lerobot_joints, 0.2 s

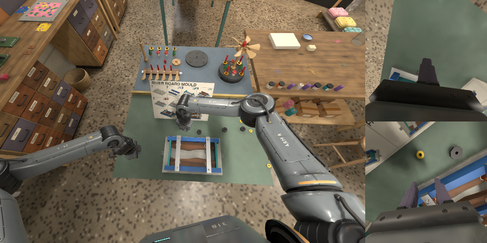R joints 74 14 -108 72 -65 -8 5, 491 -78 929, -1 0 -100, -58 -82 0, 42. L joints 78 45 -114 108 -61 -18 61, 385 232 952, 0 0 -100, 100 1 0, 0. Torso joints 597. Base. Head -12 67. Camera 217 -12 1706, 38 -8 -92, -20 -98 0
{"right_j1.pos": 73.9, "right_j2.pos": 13.7, "right_j3.pos": -107.6, "right_j4.pos": 72.5, "right_j5.pos": -65.2, "right_j6.pos": -8.4, "right_j7.pos": 4.6, "right_grip.pos": 44, "left_j1.pos": 78.4, "left_j2.pos": 45.1, "left_j3.pos": -114.2, "left_j4.pos": 108.3, "left_j5.pos": -60.9, "left_j6.pos": -17.6, "left_j7.pos": 60.6, "left_grip.pos": 0, "t1.pos": 597.3, "forward.pos": 0.0, "left.pos": 0.0, "turn_left.pos": 0.0, "pan.pos": -11.6, "tilt.pos": 67.0}

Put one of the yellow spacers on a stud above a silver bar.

{"right_j1.pos": 72.9, "right_j2.pos": 12.5, "right_j3.pos": -106.9, "right_j4.pos": 63.2, "right_j5.pos": -64.3, "right_j6.pos": -6.1, "right_j7.pos": 4.6, "right_grip.pos": 44, "left_j1.pos": 78.4, "left_j2.pos": 45.1, "left_j3.pos": -114.2, "left_j4.pos": 108.3, "left_j5.pos": -60.9, "left_j6.pos": -17.6, "left_j7.pos": 60.6, "left_grip.pos": 0, "t1.pos": 597.3, "forward.pos": 0.0, "left.pos": 0.1, "turn_left.pos": 0.0, "pan.pos": -11.6, "tilt.pos": 67.0}
